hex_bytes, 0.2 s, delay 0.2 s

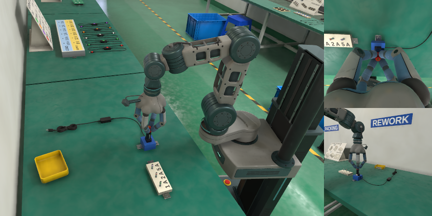R 9 642 762, 0 100 0, 35 0 94, 13, tips 0 -16 157, 16 0 157, 0 16 158, -16 0 157. Base. Camera 1543, 5 58 81, 100 -9 0

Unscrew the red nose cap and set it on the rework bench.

8008038008178032B5FFC800800800800800800800800800800800800800800800
